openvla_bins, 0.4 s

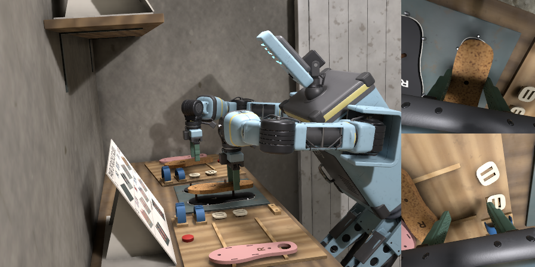R -23 97 1979, 6 98 19, 22 17 -96, 69. L 116 177 1630, 6 98 19, 21 18 -96, 58. Base. Camera 559, -6 -98 -19

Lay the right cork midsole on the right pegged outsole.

132 113 200 127 124 127 160 128 128 128 128 128 128 121 128 128 128
